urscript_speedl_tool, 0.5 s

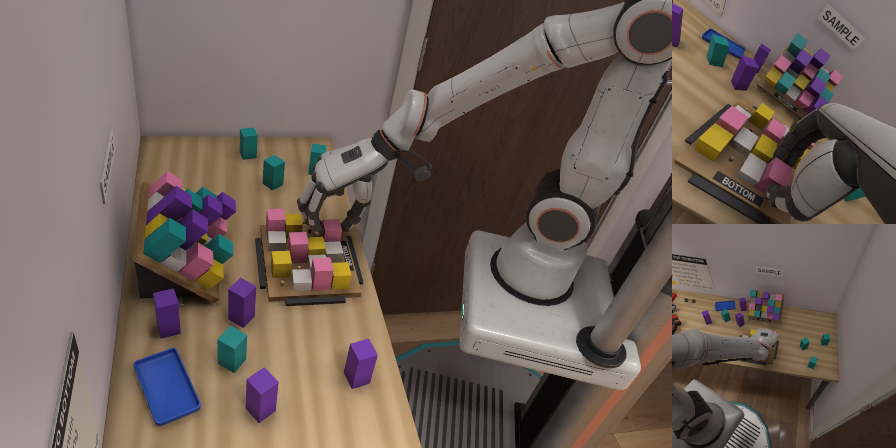R 93 819 936, -4 100 -1, -98 -4 -19, 38, tips 21 38 177, 34 97 178, 9 97 178, -14 60 80, -31 59 72. Base. Camera 892, 8 66 75, 99 -12 0

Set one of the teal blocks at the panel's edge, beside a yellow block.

speedl(in_tool([-0.004, 0.003, -0.040, 0.00, 0.00, 0.00]), a=5)
rq_move(170)
set_thumb([0.000, -0.006, 0.000])
set_index([0.000, 0.005, 0.000])
set_middle([0.000, 0.003, 0.000])
set_ring([0.001, -0.007, 0.024])
set_little([-0.001, -0.008, 0.018])
set_base([0.000, 0.000, 0.000])
